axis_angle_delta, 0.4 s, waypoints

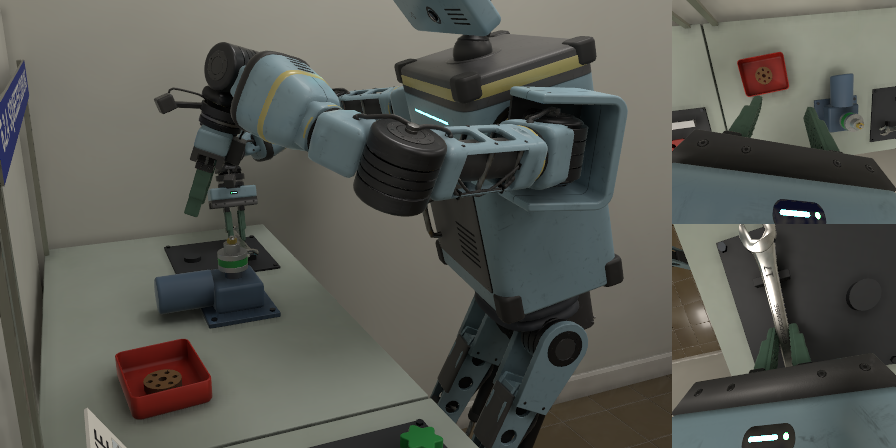R 474 -378 41, -5 30 -95, 99 15 0, 16. L 568 161 288, 33 -6 -94, -17 -99 0, 60. Base. Camera 575 1161 570, -21 -93 -31, -98 22 0

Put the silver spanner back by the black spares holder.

right position: 0.0 0.0 -1.5; rotation: 0.57 0.35 0.74 0.3; gripper: 0.0
left position: 0.0 0.0 0.0
base: 0.0 0.0 0.0
